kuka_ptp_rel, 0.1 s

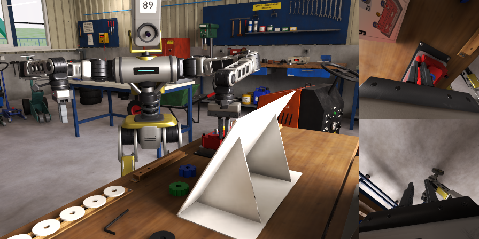R joints 110 82 -101 126 -83 95 -73, 330 -330 132, 1 0 -100, -89 -45 -1, 28. L joints 102 52 -107 93 -83 82 -168, 480 279 82, 0 0 -100, -45 -89 0, 9. Torso joints 380. Base. Camera 1502 28 412, -96 8 -25, 9 100 -2

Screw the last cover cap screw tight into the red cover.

L: PTP_REL {A1 -0.05, A2 -0.12, A3 0.03, A4 -0.19, A5 0.17, A6 0.06, A7 -0.04}
L: GRIP(18.8)
